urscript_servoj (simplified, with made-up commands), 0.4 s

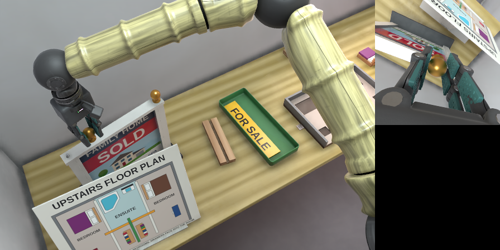R joints 126 32 54 87 -59 -79 -121, 822 -180 396, -1 0 -100, 30 95 0, 28. Torso joints 688. Base. Camera 310 143 1144, 31 -49 -81, -89 -46 -6
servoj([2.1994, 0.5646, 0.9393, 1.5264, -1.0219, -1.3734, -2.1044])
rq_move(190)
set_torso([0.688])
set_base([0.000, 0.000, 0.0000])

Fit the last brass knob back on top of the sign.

servoj([2.0696, 0.4613, 1.0576, 1.3178, -1.0718, -1.4376, -2.7798])
rq_move(255)
set_torso([0.689])
set_base([0.000, 0.000, -0.0001])
